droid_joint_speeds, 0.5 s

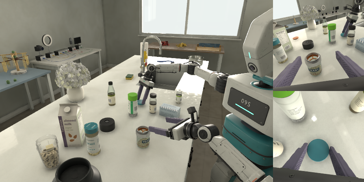R joints 92 93 -91 77 -80 73 -30, 426 -635 44, 34 7 -94, 22 -98 0, 68. L joints 68 27 -70 110 -121 36 16, 492 -138 167, 36 -87 -34, -92 -38 0, 106. Torso joints 371. Base. Camera 818 550 686, -26 -87 -41, -96 30 -1

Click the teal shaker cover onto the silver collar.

[0.22, -0.11, 0.40, -0.11, -0.19, 0.59, 0.07, 0.56, 0.00, 0.00, 0.00, 0.00, 0.00, 0.00, 0.00, 0.17, 0.000, 0.000, 0.000, 0.000]
